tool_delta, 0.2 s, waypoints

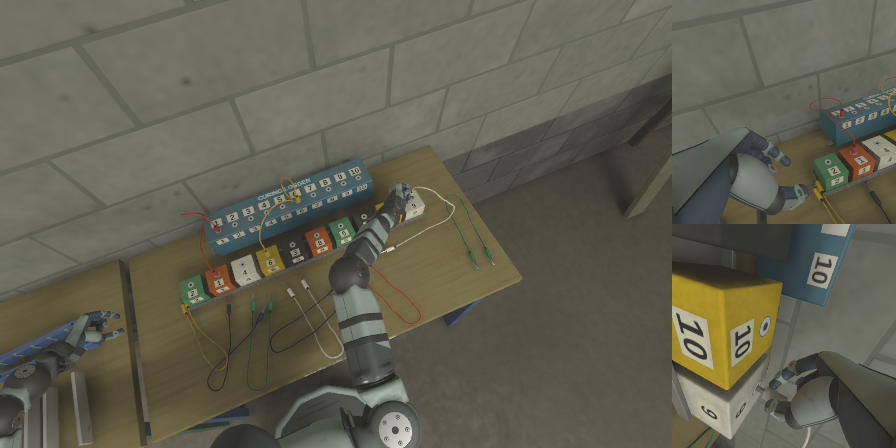R 182 1012 626, 75 58 30, -37 0 93, 1, tips 13 30 104, 22 51 105, 5 38 53, -8 36 47. L -585 835 179, 50 82 29, 50 0 -87, 16, tips 13 -19 104, 12 -59 105, 5 -36 62, -8 -34 55. Base. Camera 1915, -6 89 46, 100 6 0

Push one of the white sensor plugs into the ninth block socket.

R487502495500505499499t498500500i500500500m500500502r500499502 L500500500500500501499t500501500i500500500m500500500r500500500 B500500500
